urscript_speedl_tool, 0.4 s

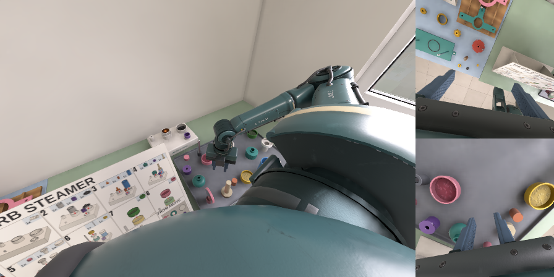R 51 505 320, -1 100 0, 98 1 -20, 35. L -547 143 -32, 0 100 0, 73 0 68, 110. Base. Head -43 46. Camera 577, 0 72 70, 100 0 0

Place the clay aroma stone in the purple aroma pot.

speedl(in_tool([-0.055, 0.151, 0.024, 0.00, 0.01, 0.06]), a=5) # right
rq_move(173) # right
speedl(in_tool([0.000, 0.000, 0.000, 0.00, 0.00, 0.00]), a=5) # left
rq_move(0) # left
set_base([0.000, 0.000, 0.000])
set_head([0.00, 0.00])
